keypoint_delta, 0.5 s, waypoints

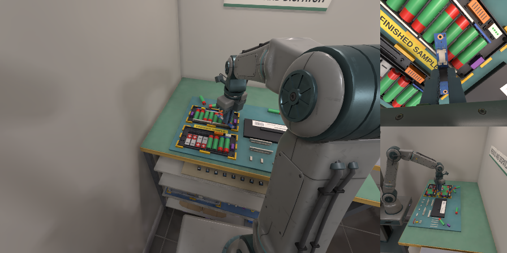R 154 447 477, 1 100 0, 82 -1 57, 11. Base. Camera 515, 0 72 70, 100 0 0

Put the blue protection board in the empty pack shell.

R407511480516500493482500508
